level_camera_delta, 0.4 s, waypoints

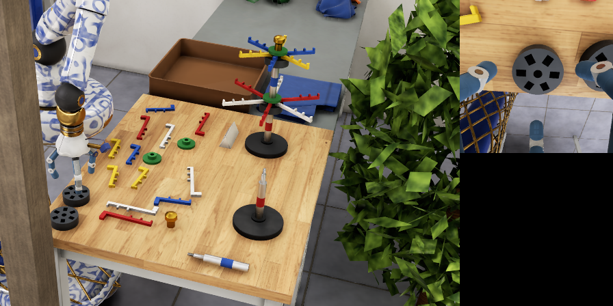R -348 1059 1449, -1 100 1, -64 0 -76, 93, tips 0 -55 146, 48 27 146, -47 27 147. Base. Camera 1132, 4 55 84, 100 -7 0

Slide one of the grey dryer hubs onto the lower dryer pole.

R499554497500500500501t500500500i500500500m500500500 B500500500
